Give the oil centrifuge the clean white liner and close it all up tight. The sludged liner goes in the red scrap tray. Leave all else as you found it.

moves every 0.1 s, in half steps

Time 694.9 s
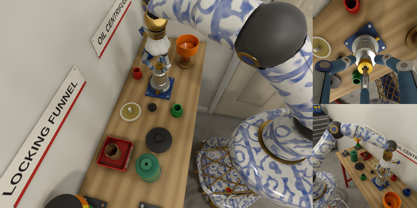C559 R493629370500600500596501528041t500472647i525515646m476514646e540546307

R500498500500390500500
R502498500500390500500
R502500502500390502500
R500500500500388502500
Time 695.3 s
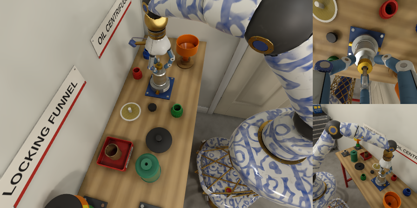C559 R493629370499600500545501589041t500471647i525514646m476514646e544543311

R500498500500388500500
R500500500500390500500
R500500500500390500500
R500500500500388500500
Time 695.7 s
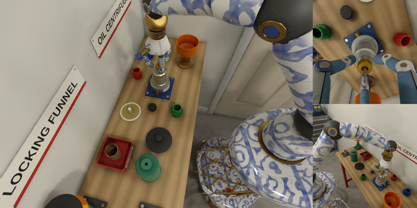C559 R493629370499600500464500593041t500471647i525514646m476514646e548542315

R500500500500390500500
R500500500500390500500
R502498500500388500500
R502498502500390500500
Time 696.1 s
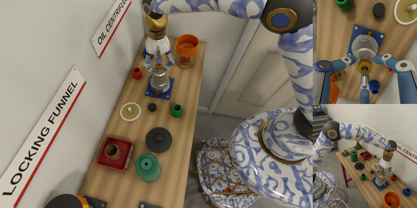C559 R493629370499600500406500535041t500471647i525514646m476514646e551540319

R500500502500390500500
R500502500500390500500
R500500500500388500500
R500500500500388500500
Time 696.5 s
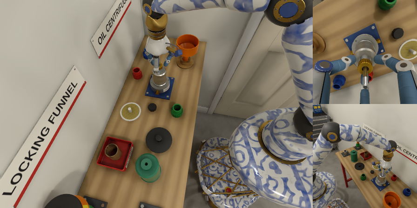C559 R493629370499600500411499455041t500471647i525514646m476514646e554540323

R500500500500390500500
R500500500500390500500
R502500500500388500500t500503500i498499500m502499500
R502500500500388500500t500509500i493496500m507496500
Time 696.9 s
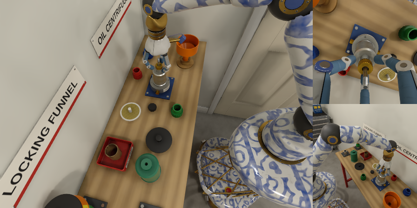C559 R493629370499600500474500403040t500472647i525514646m476514646e557540327

R500498500500396500500t500511500i490494500m509495500e508500510
R500500500500436500500t500505498i494497498m506496498
R500500500500478500500t500510495i486492493m515492492
Rt500515492i481489488m522489487
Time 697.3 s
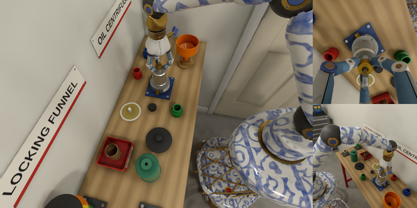C559 R493629370499600500523500403025t500480646i518510646m481510646e558540329

Rt500512495i486491492m518492491
hold
R500498500500500500500
R500498500500524500500
R500498500500568500500
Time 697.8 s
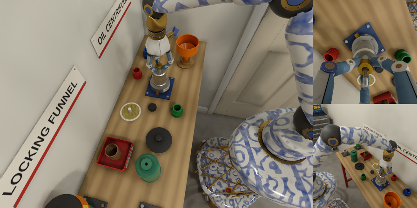C559 R493629370499600500516500401024t500481645i518509645m482510646e558540328

R502498500500598500500
R502498498500606500500t500511495i484492492m517490491
R500498500500608500500t500513493i481491490m519488489
R500498500500608500500t500516492i479490488m521487487
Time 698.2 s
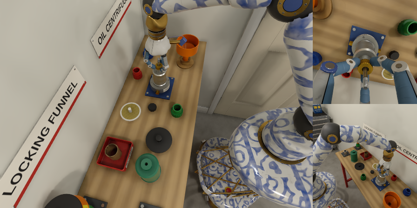C559 R493630370499600500443499418024t500481645i518509645m483510646e556540325

R500498500500608500500t500516491i478489487m522487486
R500498500500608500500
R500498500500608500500t500516492
R500498500500608500500
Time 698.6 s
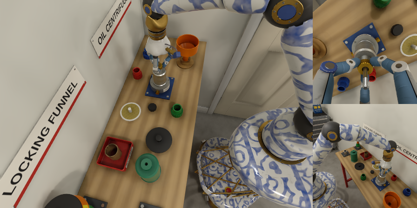C559 R493630370499600500403499474023t500481645i518509645m483510645e553540321

R500496500500608500500
R500496500500608500500
R500498500500608500500
R500496500500608500500
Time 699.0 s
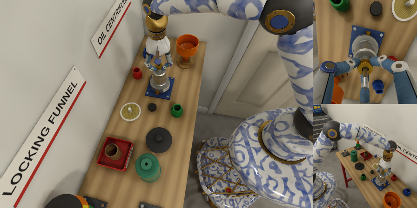C559 R493630369500600500421500561023t500481645i518509645m483510645e550541317

R500496500500608500500
R500498500500608500500
R500496502500608500500
R500496502500608500500
